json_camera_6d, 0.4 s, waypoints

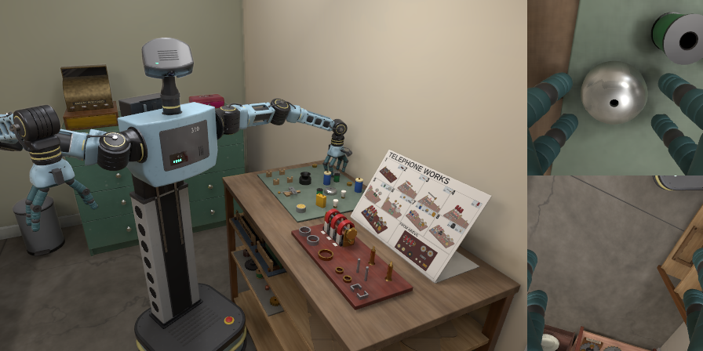R -480 87 845, 1 91 42, 68 -31 67, 112, tips 19 -66 131, 19 66 131, -19 66 131, -19 -66 131. L 353 -26 1746, 1 91 41, -81 24 -53, 63, tips 19 40 131, 19 -40 131, -19 -39 131, -19 39 131. Base. Camera 735, -1 -91 -41
{"right": {"position": [-0.480, 0.087, 0.845], "rotation": [-0.737, -0.276, 0.617, 0.676, -0.314, 0.666], "gripper": 0.112, "thumb": [0.019, -0.066, 0.131], "index": [0.019, 0.066, 0.131], "middle": [-0.019, 0.066, 0.131], "ring": [-0.019, -0.066, 0.131]}, "left": {"position": [0.353, -0.026, 1.746], "rotation": [0.585, 0.330, -0.741, -0.811, 0.244, -0.532], "gripper": 0.063, "thumb": [0.019, 0.040, 0.131], "index": [0.019, -0.040, 0.131], "middle": [-0.019, -0.039, 0.131], "ring": [-0.019, 0.039, 0.131]}, "base": [0.000, 0.000, 0.000]}

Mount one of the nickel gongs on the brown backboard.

{"right": {"position": [-0.480, 0.087, 0.845], "rotation": [-0.736, -0.273, 0.620, 0.677, -0.309, 0.667], "gripper": 0.112, "thumb": [0.019, -0.066, 0.131], "index": [0.019, 0.066, 0.131], "middle": [-0.019, 0.066, 0.131], "ring": [-0.019, -0.066, 0.131]}, "left": {"position": [0.354, -0.012, 1.753], "rotation": [0.586, 0.329, -0.740, -0.810, 0.245, -0.533], "gripper": 0.062, "thumb": [0.019, 0.039, 0.131], "index": [0.019, -0.039, 0.131], "middle": [-0.019, -0.038, 0.131], "ring": [-0.019, 0.038, 0.131]}, "base": [0.000, 0.000, -0.001]}
